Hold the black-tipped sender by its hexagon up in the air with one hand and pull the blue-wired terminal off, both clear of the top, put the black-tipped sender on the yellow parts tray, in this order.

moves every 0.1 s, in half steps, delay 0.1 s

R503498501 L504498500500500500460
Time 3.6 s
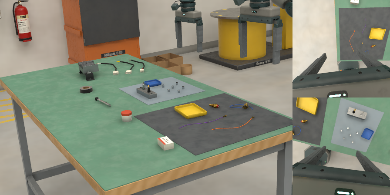C518 R540616757500600500441500581128e589521822 L587596617500600500441500581128e669547605

L504510521500494500460
L506526551500486500460
L507546581500480500460
L507556600500474500460
L507564607500472500476
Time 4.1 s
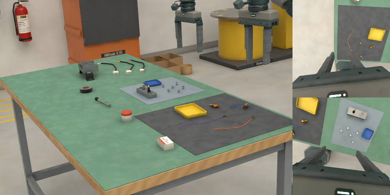C518 R540616757500600500441500581128e589521822 L587603628500600499433501574048e668550605

R503496498 L508566609501472502500
L509568608503472501500
L508570606503470501500
L507572604503470501500
L507574604500470500500
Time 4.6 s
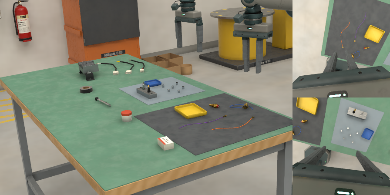C518 R540616757500600500441500581128e589521822 L588618651500600500419500558034e662556609

R503498501 L508576602500472500500
L507580600501472502500
L508586594503470501500
L507590590503470501500
L505596575501476502500
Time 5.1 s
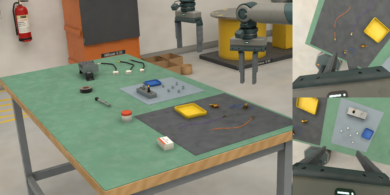C518 R540616757500600500441500581128e589521822 L588636672500600500408500539034e654565617

L504596559500484500500e474554533
L505578537500490500500e479542527
L506546520
L504518507501498502500
hold
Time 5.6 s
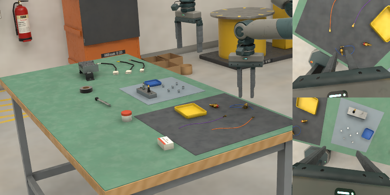C518 R540616757500600500441500581128e589522822 L589650680500600500405500531034e650573622

hold
hold
L502498499
hold
L503496498
hold
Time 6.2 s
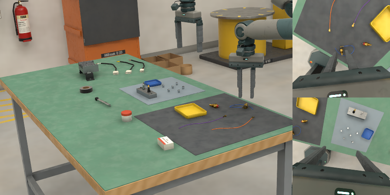C518 R540616757500600500441500581128e589522822 L588650680500600500405500532034e650573621

hold
hold
L503500501
L502518499
L502538499500502500500
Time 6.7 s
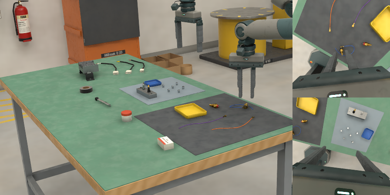C518 R540616757500600500441500581128e589522822 L589651680500600500405500532034e651573621

L502546499
L502544499
L500534500
L503528501
L503516501
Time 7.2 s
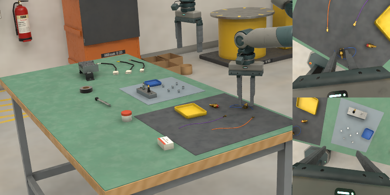C518 R540616757500600500441500581128e589522822 L588660680500600500405500532034e650578622

hold
hold
hold
L502498499500500500466
hold
hold
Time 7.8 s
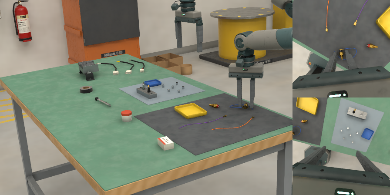C518 R540616757500600500441500581128e589522822 L588661680500600500405500532019e650579622

L504498500
hold
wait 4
R511490484495498496460 L503474501498504501500
R518482465490494492460 L501450502497508502500
R527474445487492487460 L501438502490522504500
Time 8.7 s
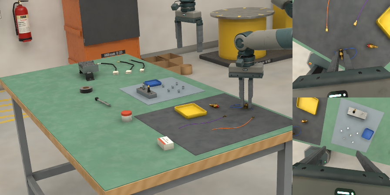C518 R540615756502600499441502581128e589522822 L588659680500600500406500533018e650577622

R532470435483490485500 L502444503485536507500
R534468426482488483500 L500450504480550510500
R536468423479488482500 L499450506480558513500
R538468421478488481460 L497448507479562516500
R539470420478488481460 L500446507480564517500
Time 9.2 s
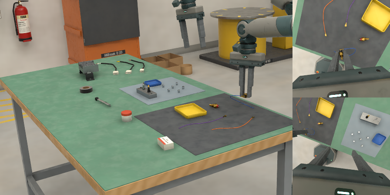C518 R547610742514598487436519574073e586523817 L588648680492599489421500561018e649567624

R541470419478486481460 L498446508482564521500
R541472419478486481474 L498446508483566522500
R542474421478488481500 L496448509486566523500
R542476421480488480500 L495448510487564525500
R544478420478488481500 L495448510491564527500
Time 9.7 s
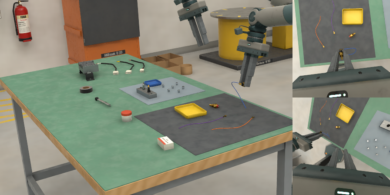C518 R555604725530592475433539564022e582526811 L587637682470594486458500591018e653558620

R544482420478488481500 L494448513494564528500
R547486421478488481500 L494448513497566528500
R548488422479488482500 L492448514498566527500e546494442
R549494424481488481500 L492448514501566528500e551498439
R550498426481488481500 L492450517506564527500
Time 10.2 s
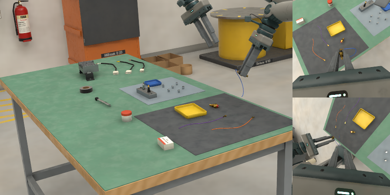C518 R564601708545583466435556550022e577530803 L584626685448586502505500600018e662555609

R550508430479488482500 L492452517507564526500
R551514435479490482500 L490452518510562527500
R545522448484492486500 L492456517511556524500
R539524461 L492462514510548520500
R528516477 L495474510509532514500
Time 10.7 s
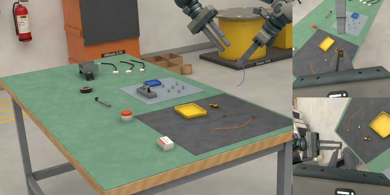C518 R574604694557572460439570538022e572537796 L582617689441574532548500588018e673558598

R517508489 L499484506
L502492503502506503500
L503496501
hold
hold
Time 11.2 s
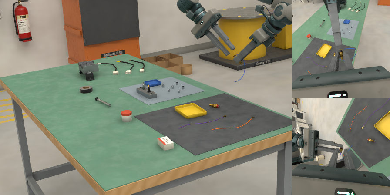C518 R576606692558571459439571537022e572537795 L581614690442571540557500582018e674559597

hold
hold
R504496500 L506500501
hold
hold
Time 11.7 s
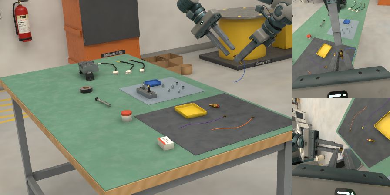C518 R576606692558571459439571537022e572537795 L581614690442571540557500582018e674560597

hold
R504498500 L504498500
R506500498
R513508494503502498500
R519518488504502495500
R520524487
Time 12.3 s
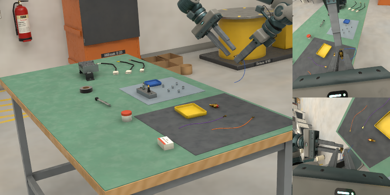C518 R577607692558571460440571538022e571537794 L582615690442571540557500582018e674560597

R519520488
R513512494
R508504497500502500500
hold
hold
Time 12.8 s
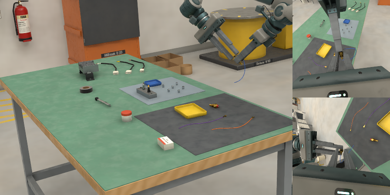C518 R579610690559570460442571539022e571538793 L582615690442571540557500582018e674560597

hold
R503498498501500502478
hold
hold
hold
hold
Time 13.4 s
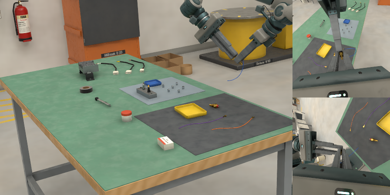C518 R579610690558571460441571539007e571538793 L582615690442571540557500582018e674560597

R503498501
hold
hold
hold
R507498503
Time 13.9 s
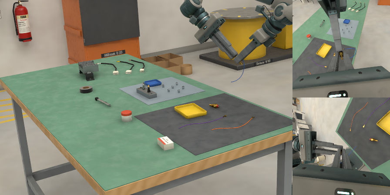C518 R579610690558571460441571539007e571538793 L582615690442571540557500582018e674560597

R509498506497496502500
R509498506483480511500
R509498506468462520500
R507498507459448529500
R506498506461450527500
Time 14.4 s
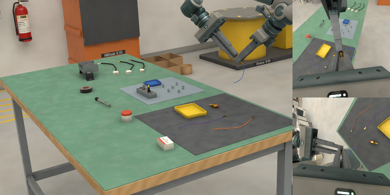C518 R580610691558570459432570523007e570541796 L582614690442571541558500582018e674560597

R506500506491486508500
R508500505525528484500
R508498505551558465500
R509496506563570458500e506472480
R509496504565574454500e504482483
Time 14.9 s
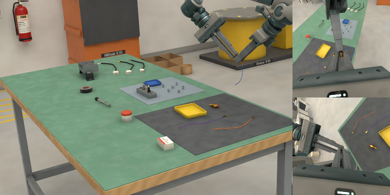C518 R580610691558570459437571532007e571539795 L582615691443571541558500581018e674560597

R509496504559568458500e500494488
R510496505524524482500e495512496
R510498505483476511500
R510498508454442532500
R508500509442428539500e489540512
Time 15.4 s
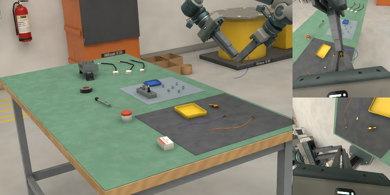C518 R580610691558571459455569557007e570541797 L582614691443571541558500581018e674560597

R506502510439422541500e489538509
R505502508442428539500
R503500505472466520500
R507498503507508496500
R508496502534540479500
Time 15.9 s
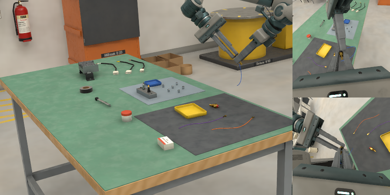C518 R581611693559570460425566506007e569546799 L581615690442571540557500582018e674560597

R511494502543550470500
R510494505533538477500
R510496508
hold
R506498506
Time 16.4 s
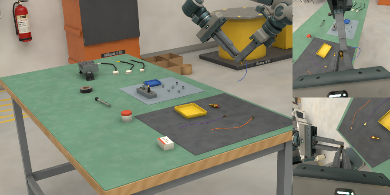C518 R582610694559570460441571538007e571542799 L582615690442571540557500582018e674560597

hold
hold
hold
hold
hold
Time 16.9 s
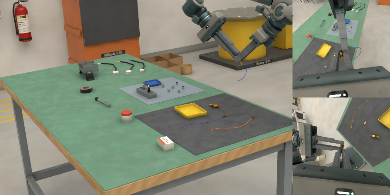C518 R582610694559570460442571539007e571542800 L582615690442571540557500582018e674560597

hold
hold
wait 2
R502500537
R499504574500500504500 L501500497
R489518595499494517500 L490508485
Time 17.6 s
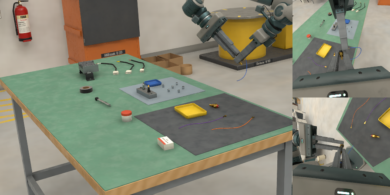C518 R582611697559570460441571539007e572542804 L582615690442571540557500582018e674560597

R478534592499488532500 L476520470498496497500
R465554579499480543500 L452530462495488489500
R455570567499478550500 L431538463491478482500
R447584558500476557500 L414542469489472479500e428488569
R442592551498476560500 L407544476487468475500
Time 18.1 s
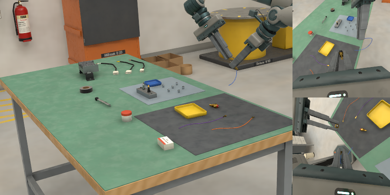C518 R575621715543583464421554530007e576544818 L573620684445576534551498586018e668560602

R444598538498476560500e506502513 L406546482487466475500
R447600524498476560500e501488494 L408550482486464474500
R453598508499476558500 L411554483486464474500
R460592497497478552500 L413558482488466474500
R470582486497484540500 L418562486488466474500
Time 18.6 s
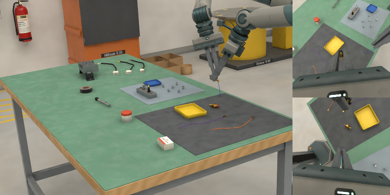C518 R563642721511594467402516513007e576543817 L552632679456588514528499596018e650561624

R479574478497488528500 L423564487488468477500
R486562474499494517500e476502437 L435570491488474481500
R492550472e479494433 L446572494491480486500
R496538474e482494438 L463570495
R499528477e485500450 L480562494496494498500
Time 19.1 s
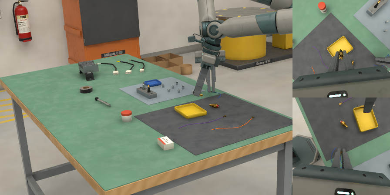C518 R558657716498594466400500507007e572542806 L537646677469595501510502600018e637573650

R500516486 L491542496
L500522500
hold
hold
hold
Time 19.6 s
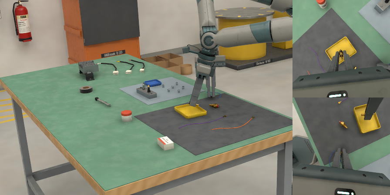C518 R558660714497594467400499507007e571542802 L534654677469595499508503600018e637577653

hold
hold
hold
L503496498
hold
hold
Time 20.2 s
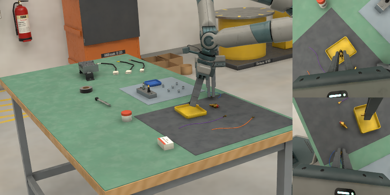C518 R558660714497594467400500507007e571542802 L534654677469595499508503600018e637577653

hold
L504510502
L504524502501500502500
L506530501
L504526500
hold
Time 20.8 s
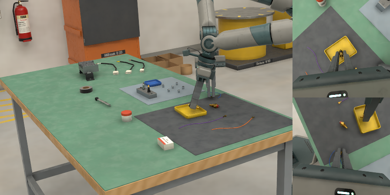C518 R558660714497594467400500507007e571543802 L534658677469595500508503600018e637580653

L504506500
hold
hold
R503500498500500500511 L504500500500500500511
hold
hold
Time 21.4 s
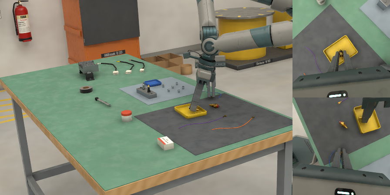C518 R558660714497594467400500507018e571543802 L534659677469595500508503600029e637580653

hold
hold
hold
hold
hold
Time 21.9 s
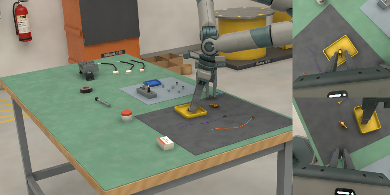C518 R558660714497594466400500507018e571543802 L534659677469595500508503600029e637580653

R504466514 L516468499
R504434528 L529436498
R505404549 L548402491
R505392563 L564390488
R503392576 L574388482
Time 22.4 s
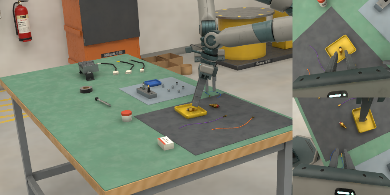C518 R558649720497594466400499507018e577538815 L539649676468595499508503600029e640569643

R500402578 L577398479
R500434557 L556430483
R500466531 L532464491
hold
hold
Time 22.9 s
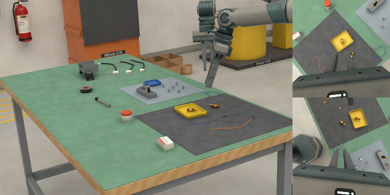C518 R558634732497594466400499507018e584539829 L551633673468595499508503600029e646559632

hold
L504496500
hold
L504496500
R504496502
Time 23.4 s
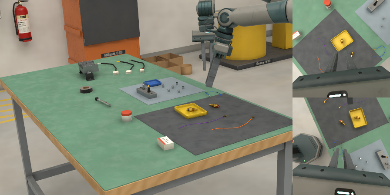C518 R557634732497594466400500507018e584539829 L551633673469595500508503600029e646559632

hold
L503496501
hold
hold
hold
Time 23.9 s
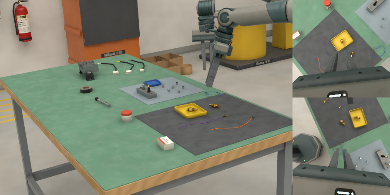C518 R558634732497594466400500507018e584539830 L550633673469595500508503600029e646559632

hold
hold
hold
hold
hold
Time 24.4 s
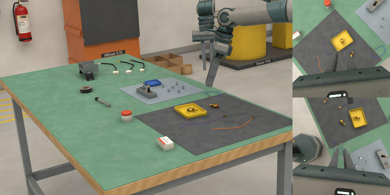C518 R557634732497594466400500507018e584539830 L550633673469595500508503600029e646559632

hold
